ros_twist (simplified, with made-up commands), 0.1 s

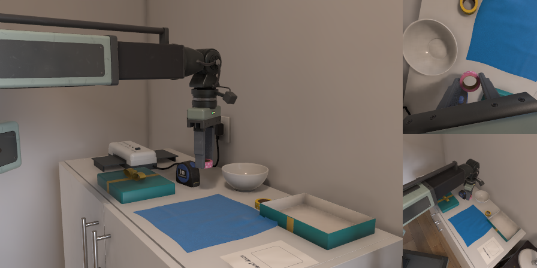R 422 569 86, 0 0 -100, -22 -98 0, 43. Camera 638 -398 330, -22 96 -17, 97 23 0

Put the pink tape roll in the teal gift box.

twist: {linear: {x: 0.001, y: 0.002, z: -0.012}, angular: {x: 0.00, y: 0.00, z: 0.00}}
gripper: {position: 0.038}
